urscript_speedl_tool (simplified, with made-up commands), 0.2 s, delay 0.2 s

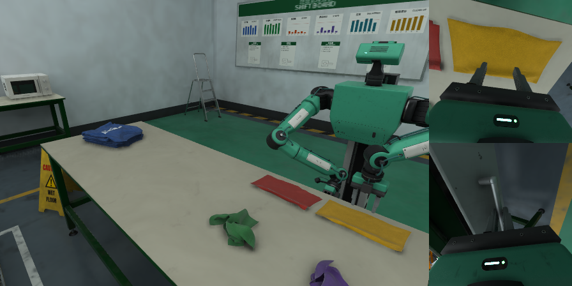R 561 788 1045, -48 73 -49, 51 69 52, 12. L 580 576 793, 0 100 1, 72 0 -69, 60. Base. Camera 1459, 0 37 93, 100 0 0

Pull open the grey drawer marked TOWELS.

right: speedl(in_tool([0.000, 0.021, -0.016, 0.00, 0.00, 0.00]), a=5)
right: rq_move(254)
left: speedl(in_tool([0.000, 0.000, 0.000, 0.00, 0.00, 0.00]), a=5)
left: rq_move(115)
set_base([0.000, 0.000, 0.00])
